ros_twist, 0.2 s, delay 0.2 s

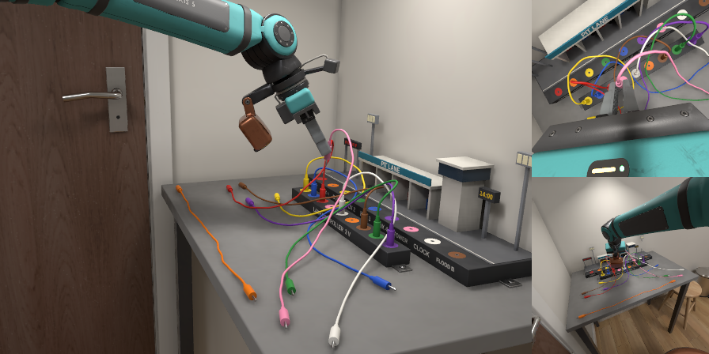R 713 145 146, 47 -15 -87, -29 -96 0, 10. Camera 292 -757 342, 31 92 -25, 95 -32 1

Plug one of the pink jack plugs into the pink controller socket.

twist: {linear: {x: 0.003, y: -0.001, z: -0.151}, angular: {x: 0.00, y: 0.00, z: 0.00}}
gripper: {position: 0.000}
